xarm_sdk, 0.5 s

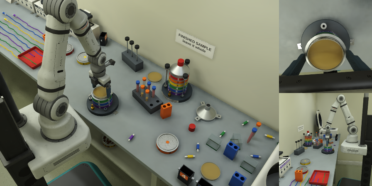R 356 107 108, 0 0 -100, 19 -98 0, 99. Base. Camera -146 -852 1203, 43 54 -72, 79 -62 0
arm.set_servo_cartesian([356.3, 107.4, 107.5, -179.8, -0.2, 10.9])
arm.set_gripper_position(767)
base.move(0.0, 0.0, 0.0)

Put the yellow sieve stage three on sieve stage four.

arm.set_servo_cartesian([365.8, 147.4, 140.0, -179.8, -0.3, 11.7])
base.move(0.1, 0.0, 0.0)
